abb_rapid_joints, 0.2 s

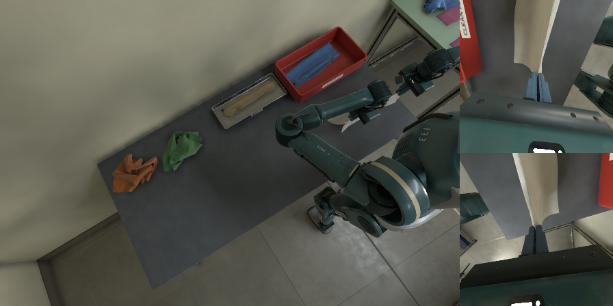R joints 76 64 -87 141 -105 87 -10, 302 -211 135, 8 1 -100, 100 -6 7, 2. L joints 79 19 -90 121 -104 93 8, 315 10 136, 7 -1 -100, -100 6 -7, 2. Torso joints 463. Base. Camera 129 574 1133, 30 -8 -95, -51 -86 -9
T_ROB_R: MoveAbsJ [76.2,64.3,-87.0,141.1,-105.2,87.4,-9.7], vmax, fine, tool0;
T_ROB_R: g_MoveTo 2.2;
T_ROB_L: MoveAbsJ [79.3,18.6,-89.6,121.3,-104.4,92.9,8.5], vmax, fine, tool0;
T_ROB_L: g_MoveTo 2.0;
Set_torso [463.3];
Set_base [0.0,0.0,0.0];

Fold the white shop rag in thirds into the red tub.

T_ROB_R: MoveAbsJ [81.9,63.1,-84.2,140.4,-100.1,90.4,-10.3], vmax, fine, tool0;
T_ROB_R: g_MoveTo 2.0;
T_ROB_L: MoveAbsJ [83.3,19.1,-86.3,121.1,-101.3,95.6,7.8], vmax, fine, tool0;
T_ROB_L: g_MoveTo 0.5;
Set_base [0.0,-0.2,0.0];
